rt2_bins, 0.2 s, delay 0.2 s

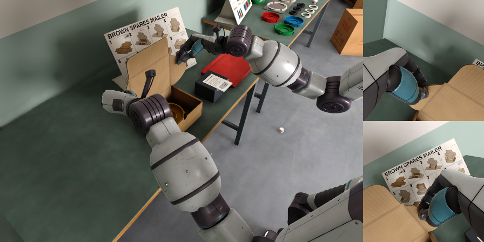R 744 -95 995, 51 62 -59, 77 -64 0, 0, tips 20 48 152, 28 64 154, 6 66 155. L 752 199 996, 47 -66 -59, -81 -59 1, 0, tips 20 -49 153, 28 -65 154, 6 -67 154. Base. Camera 228 577 1540, 41 -54 -74, -80 -60 0

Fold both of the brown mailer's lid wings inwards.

0 126 132 128 132 124 105 255 128 128 128 128 128 128 128 128 128 124 125 128 124 123 151 255 128 128 128 128 128 128 128 128 128 128 128 128
